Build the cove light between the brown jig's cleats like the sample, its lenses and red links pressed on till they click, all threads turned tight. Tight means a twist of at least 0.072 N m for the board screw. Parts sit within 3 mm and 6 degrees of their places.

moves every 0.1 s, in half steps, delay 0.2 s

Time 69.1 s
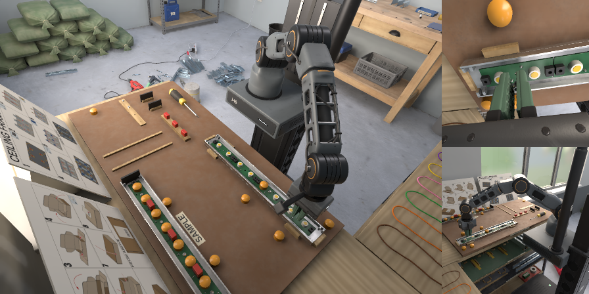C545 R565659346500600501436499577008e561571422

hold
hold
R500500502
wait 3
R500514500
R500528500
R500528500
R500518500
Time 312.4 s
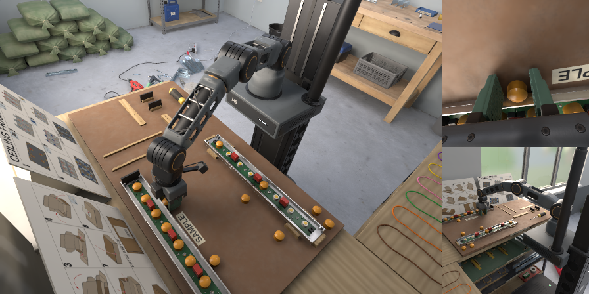C545 R475668359500600501563500423038e517589426

hold
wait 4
R500498502
hold
hold
hold
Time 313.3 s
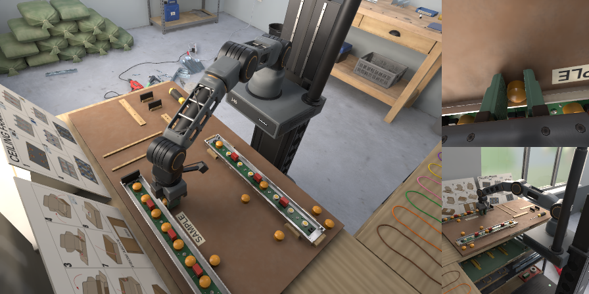C545 R475668359500600501563500423025e517589426

R500492500
R500482500
R500474500
R502470502500502500500
R515468515500514500500
R531466531500530500500
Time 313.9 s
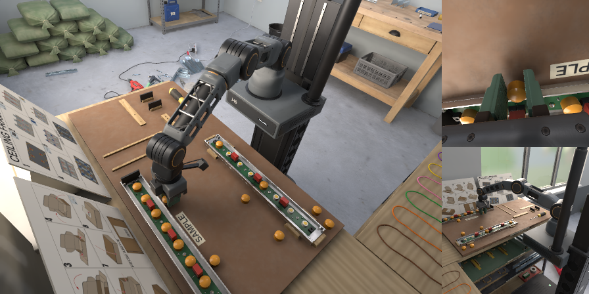C545 R475664359500600501563500423025e517587426

R550468551500548500500
R563472564500562500500
R570478568500568498500
R570484568500568498500
R568490568502566498500
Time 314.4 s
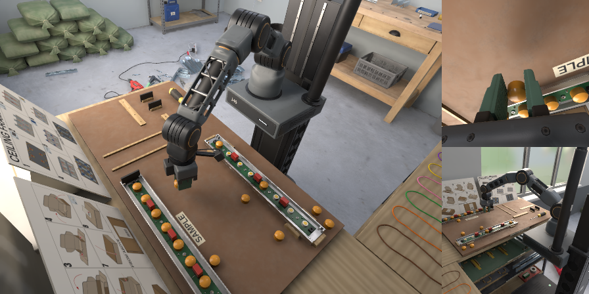C545 R483657367500600500539500408025e524567433

R568492570502568500500
R568496568502568500500
R568498568500568498500
R568504568500568498500
R564508568502566498500
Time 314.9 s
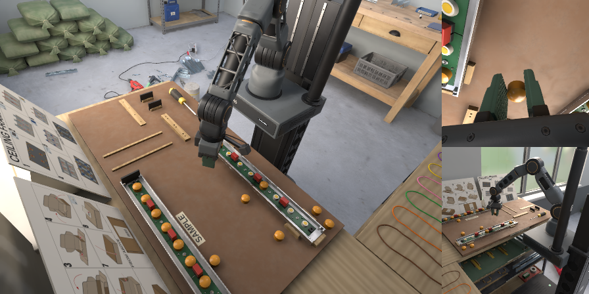C545 R504653388499600500470500405025e534549445

R553516555502554500500
R540522542500540500500
R522516522500522498500
hold
R500500500500502500500
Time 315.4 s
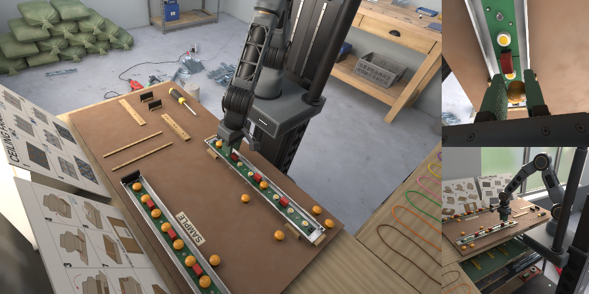C545 R520656403500600501425500434025e542541454

hold
hold
R498520500
R498540500
R500536500
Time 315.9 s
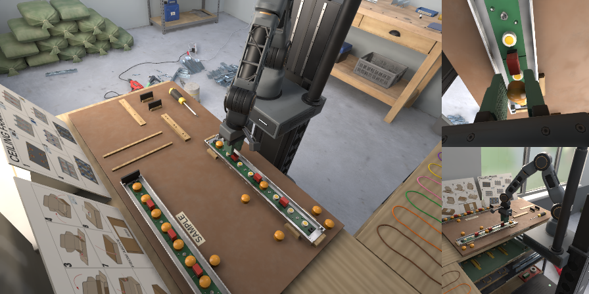C545 R521657404500600501423500437025e542541454

R500522500500498500500
R500516500
R500518500
R500520500
R500524500
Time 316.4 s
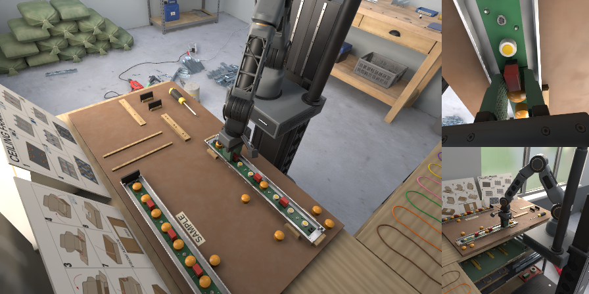C545 R521664404500600501423501436025e540545449

R500526500
hold
hold
hold
R500512500
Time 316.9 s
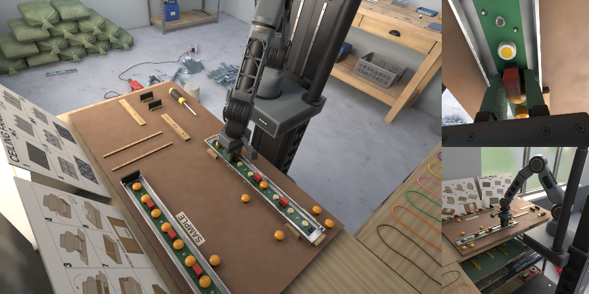C545 R521665404499600501423500436025e539545447

R500502500500500498510
R500500500500500498506
hold
hold
R500496500
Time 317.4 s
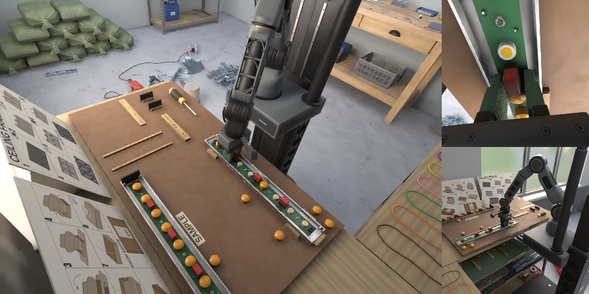C545 R521665404500600501423501436027e539545448

R500488500
R500480500
R500472500
R500466498500500500507
R506468480
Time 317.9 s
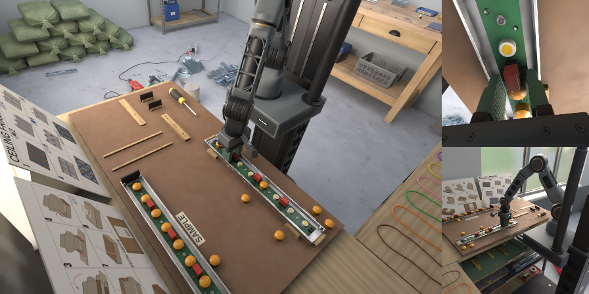C545 R521663404500600501423501436031e540544449

R512474457
R518482431
R522488414
R525496404
R527502402
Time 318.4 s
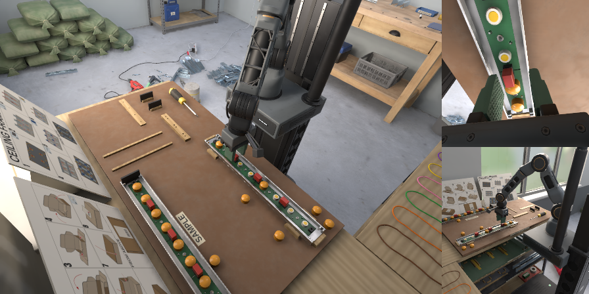C545 R522656398500600501423501436037e542544449

R527508404
R524514408
R519520423
R513522445
R506516472
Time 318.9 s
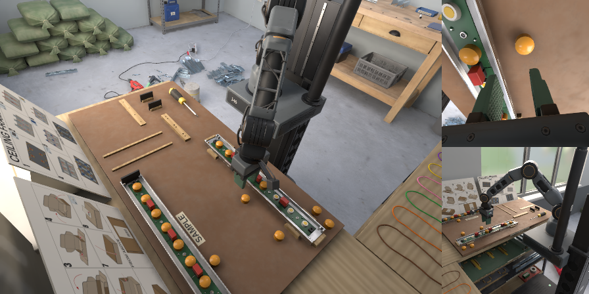C545 R529656372500600502423501436038e545555434

R503506490
hold
hold
R500524502
R500544502498502500500
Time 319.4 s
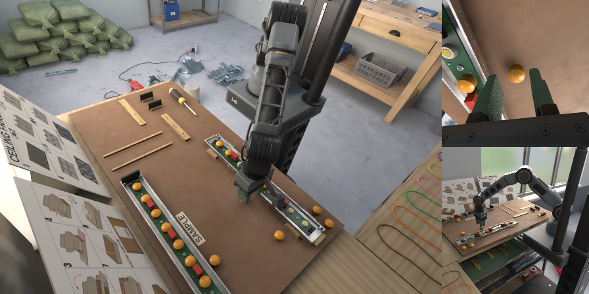C545 R531660361500600501423501436038e545561429

R498540500
R498522500
R500510500
hold
hold
